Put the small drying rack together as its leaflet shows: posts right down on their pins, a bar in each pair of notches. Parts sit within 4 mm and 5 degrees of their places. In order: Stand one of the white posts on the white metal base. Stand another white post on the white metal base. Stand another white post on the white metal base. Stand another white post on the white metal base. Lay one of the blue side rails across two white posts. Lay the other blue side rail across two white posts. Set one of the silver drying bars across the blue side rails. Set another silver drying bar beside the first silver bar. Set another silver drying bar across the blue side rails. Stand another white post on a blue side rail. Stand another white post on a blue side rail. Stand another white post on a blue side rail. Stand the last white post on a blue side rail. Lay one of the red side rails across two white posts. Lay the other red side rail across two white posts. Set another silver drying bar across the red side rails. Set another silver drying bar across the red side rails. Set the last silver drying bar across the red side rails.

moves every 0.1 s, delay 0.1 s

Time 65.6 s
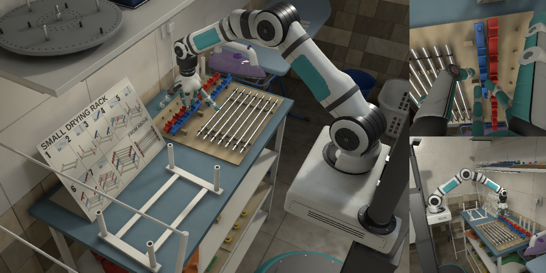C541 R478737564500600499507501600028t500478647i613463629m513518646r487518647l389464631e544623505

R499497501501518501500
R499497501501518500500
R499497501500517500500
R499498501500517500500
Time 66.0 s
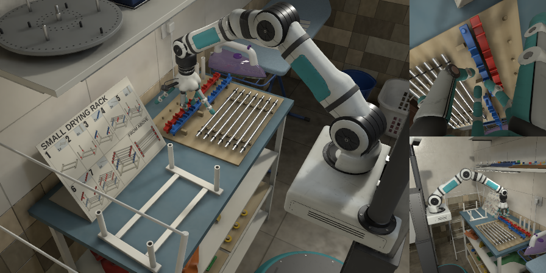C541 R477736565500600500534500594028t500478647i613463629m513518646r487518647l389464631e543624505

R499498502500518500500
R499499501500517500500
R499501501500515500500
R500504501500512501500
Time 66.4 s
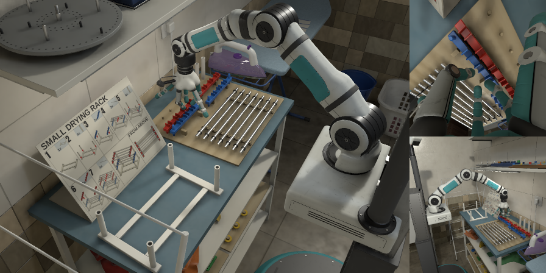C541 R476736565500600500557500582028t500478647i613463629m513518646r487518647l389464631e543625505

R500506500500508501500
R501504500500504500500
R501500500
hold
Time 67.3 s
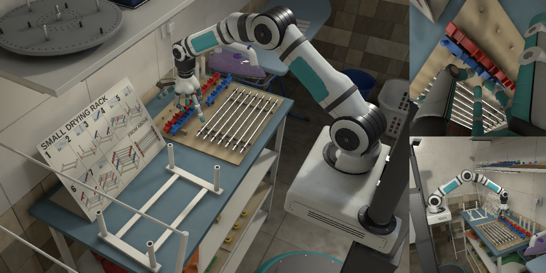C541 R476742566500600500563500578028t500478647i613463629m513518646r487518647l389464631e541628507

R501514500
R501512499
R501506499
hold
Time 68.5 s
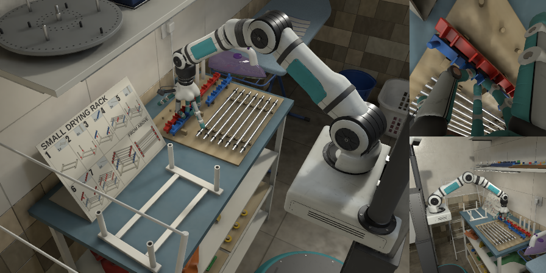C541 R476748566500600500563500578019t500480647i613463629m510513647r490513647l389464631e540631508

Rt500517491i494502506m494492493r508490493l504502504
Rt500516491i493503507m493490493r508489493l507502506
Ri493503506l507502506
Rt500513493i493502505r508492494l506502505
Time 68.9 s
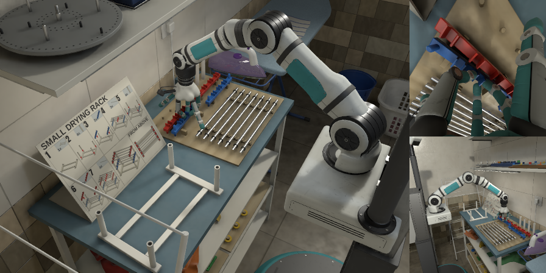C541 R476749566500600500563500578016t500484646i606466635m510514646r490510646l395466636e540631508

Ri494502504m492489493l505502504
Rr508494495
hold
R501498500
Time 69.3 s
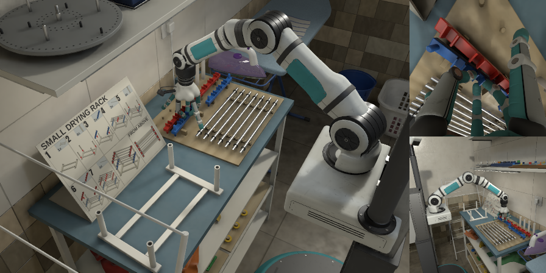C541 R476749566500600500563500578016t500484646i596469643m510514646r490510646l399467640e540631508

R501494500
R501488500i504499497m492488493r509495495
R501485499
R501485499
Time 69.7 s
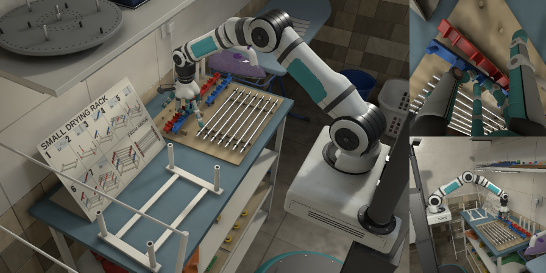C541 R476745566500600500563500578016t500484646i595469643m511514647r491511646l400468640e541629507

R501485500
R501486500
R501491500m490488491l501500500
hold
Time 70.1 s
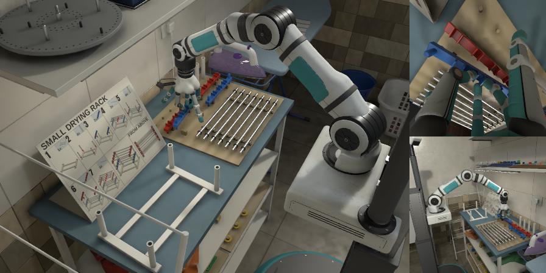C541 R476740566500600500563500578016t500484646i595469643m512513647r492511646l400468640e542626506

hold
Rm489488491l504501502
R502498498l506502503
R503496493500497500500
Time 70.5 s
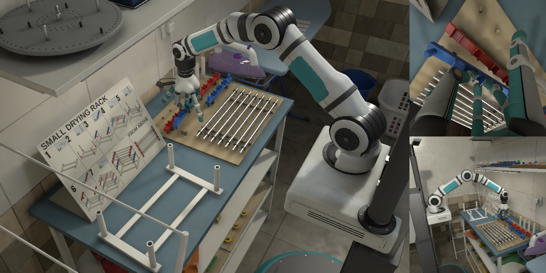C541 R476740566500600500563500578016t500484646i595469643m511513647r492511646l404469642e542626506

R504494486500494500500r507494496l505502503
R507490477500490500500l505502503
R509488469500486500500
R510486463500484501500
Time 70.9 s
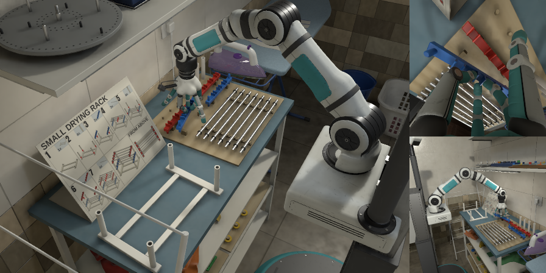C541 R479736556500600500551500586016t500484646i595470643m511514647r492512646l410471645e545619500

R510485460499482501500
R509485460499481500500
R509486461500482500500
R508487462500482500500
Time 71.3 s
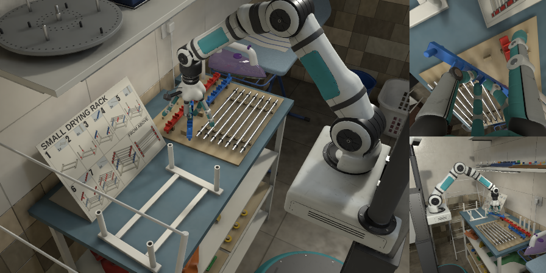C541 R482730539499600500525500597016t500484646i595470643m511514647r492512646l411471645e550608490

R507486463499482501500
R505487464499482501500
R503488465499481500500t501512493m489488491r508495495
R502488466499481500500
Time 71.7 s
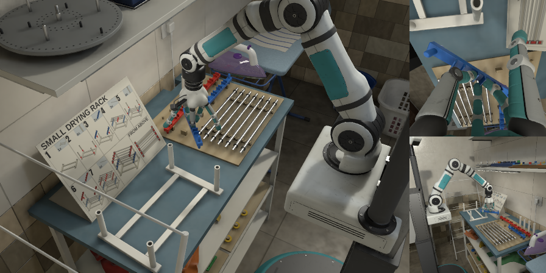C541 R484725523498600499497501600016t500484646i595470643m511514647r492512646l411471645e555601481

R502488467499482501500
R503488466500482501500
R503489466500482501500
R502489466500482501500t501512493m488487490
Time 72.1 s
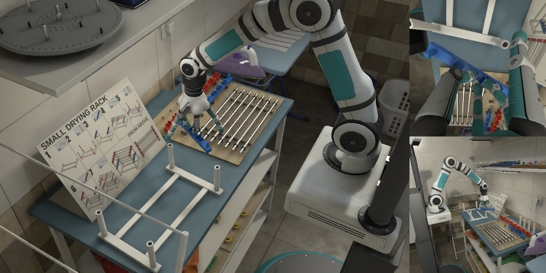C541 R485720508497600499469500595016t500484646i595470643m511514647r492512646l411471645e560596474

R502489467500482501500t501512493
R502490469500483501500t501512494
R502492471499484501500t501512494
R502497477499487501500t501512494
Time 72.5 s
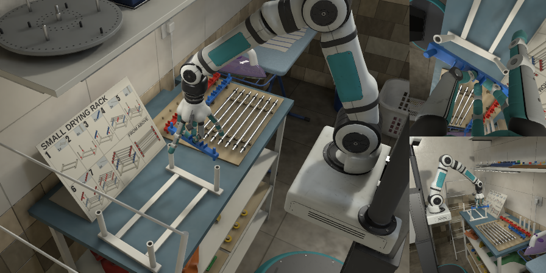C541 R485717493496600498445499584016t500484646i595470643m511514647r492512646l411471645e565593467

R503501484500491501500t501512494r507495496
R502501492t501512493m487487490
Rt502512493
R502499501499500500500t502512493
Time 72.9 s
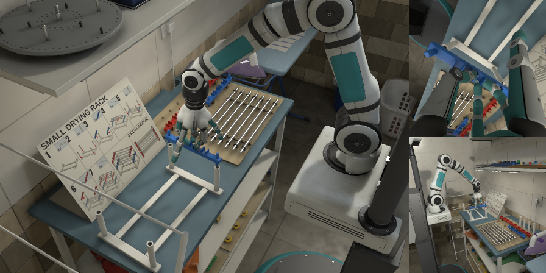C541 R485717489495600498439498579016t500484646i595470643m511514647r492512646l411471645e565592466

Rt502512493
R501499500t502512493m488486489
R501500500500500500500t502511493
R502504501502499498500t502511493
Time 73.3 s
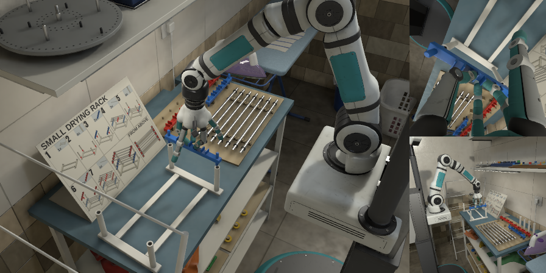C541 R485717489495600498438499579016t500484646i595470643m510514647r492512646l411471645e565592466

R502508502503499497500t502512493
R501508501t502512494
R501507501501500500500t502512494
R502507501t502512494r507495496
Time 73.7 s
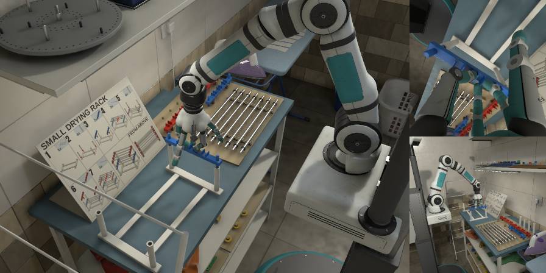C541 R485721489498600500438498578016t500484646i595470643m510514646r492512646l411471645e562594466

R502508500t502512493m487486489
R502508500t502512493
R502507500t502512493
Rt502512494
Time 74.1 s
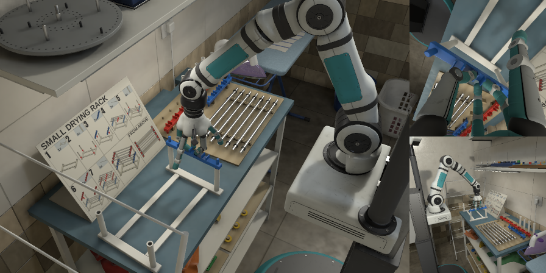C541 R485725489498600501438498578015t500485646i595470643m510514646r492512646l411471645e560595467

Rt502511494m489487491
R501501501t502511494m488485489
Rt502511494
Rt502511494m488486489
R502501500t501509496i504498497m490489492r505496497
R502500500t500503499i501499499m497496498r502499499
Rt500499500i501500500m501500500r500501500
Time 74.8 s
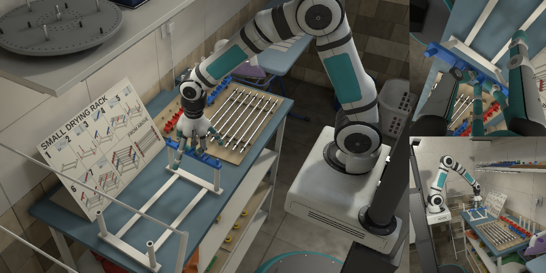C541 R485725489498600501438498578016t500484646i594469644m510514647r491512647l411471645e560595467

Ri501500500r500501500
Rt500499500m500501500r500501500
Rt500499500m500501500r499501500
Rt500496500i504499497m501503500r497504500l496499498
R501499500t500494500i507498495m503504499r496506499l489496494
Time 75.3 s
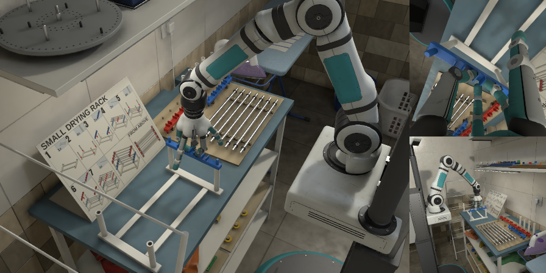C541 R485725489498600501438498578019t500483646i594470644m511516647r490514647l411471645e560595467

Rt500493501i512496491m503505500r497505500l487496492
Rt500494501i516494488m502503500r498503500l487496492
R502498501t500495500r498502500l490497492
R502493501t500495500i509497493m501501500r498502500l490496492
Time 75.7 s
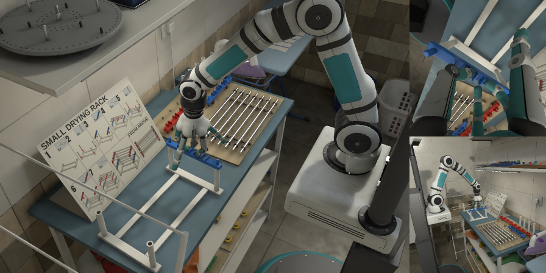C541 R485725489498600501438498578031t500477646i603467638m514520646r487518646l397467638e560595467

R502487502t500498500i504499496l492497493
R503482507t500501500i504499496
R505482516500499500500
R508489532500497500500i502499498l499500499
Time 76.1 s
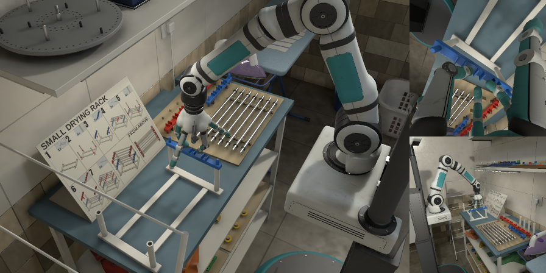C541 R486719491498600501437498578035t500474646i607465634m515520646r485520646l388464630e564593467

R510498546500495500500i502499498
R511504553500495499500l498499498
R511506554500495499500
R512506553500495500500
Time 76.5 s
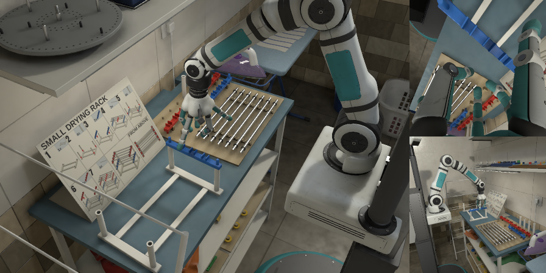C541 R490719511499600500432499574034t500475646i607465634m515520646r485520646l389464631e562595475

R512506552500496500500l499500499
R512507552501496500500
R511509553501495500500
R511509552501495500500
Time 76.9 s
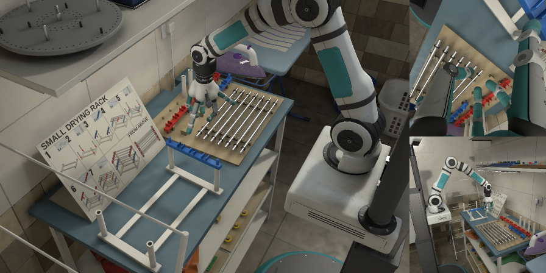C541 R494722535499600499427499569034t500475646i607465634m515520646r485520646l387463629e560600486

R511509552501495500500
R511509552501495500500
R511510552501496500500
R511510551501496500500
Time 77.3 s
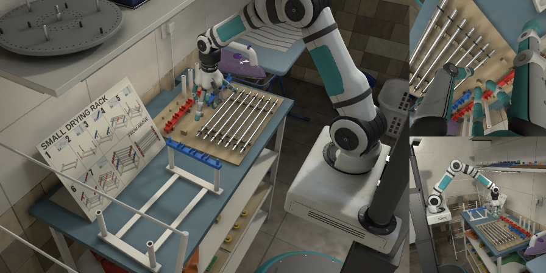C541 R499727558499600499422499563034t500475646i607465634m515520646r485520646l387463629e558608499

R511510551501495500500
R511510552501495500500
R511510551500495499500
R511510551500495499500
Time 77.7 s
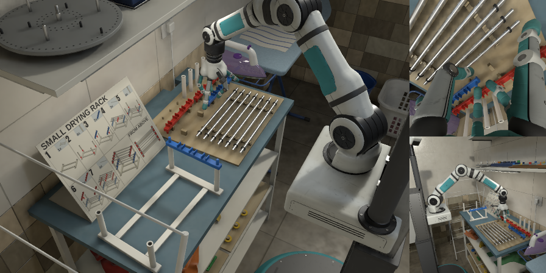C541 R503731581499600499418500557034t500475646i607465634m515520646r485520646l387463629e557619512

R511510551501496500500
R510511548501496500500
R509512544501496500500
R507513533501497500500
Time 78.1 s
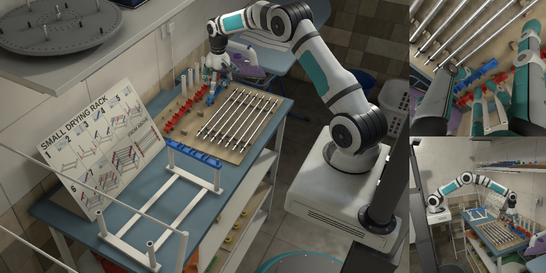C541 R508737603500600499414501551034t500475646i607465634m515520646r485520646l387463629e556636525

R505511522501498500500
R503506510
hold
hold
